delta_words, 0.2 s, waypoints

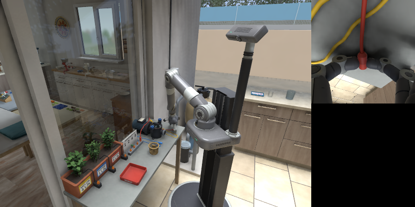R 189 1010 1567, 14 99 3, -3 -2 100, 10, tips 0 -18 156, 30 117 163, 0 15 158, -30 106 171. Base. Camera 1018, 0 41 91, 100 1 0

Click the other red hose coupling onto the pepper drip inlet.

R left 6 up 17 away 6 tipnear 1 close 10t500523485i500492506m500464473r500495503 B500500500
